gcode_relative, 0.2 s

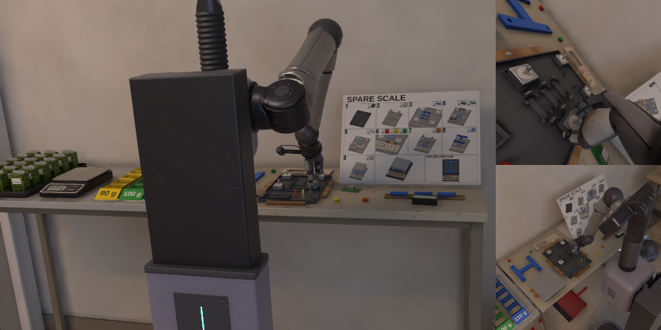R 484 -122 32, 0 0 -100, 100 -1 0, 25, tips 12 20 104, 20 58 105, 5 58 105, -8 36 46. Base. Camera -1205 -491 550, 92 31 -25, 30 -95 -8

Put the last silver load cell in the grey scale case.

G91 G1 X-0.9 Y-0.1 Z-3.5 A0.1 B0.0 C0.5 S10.4
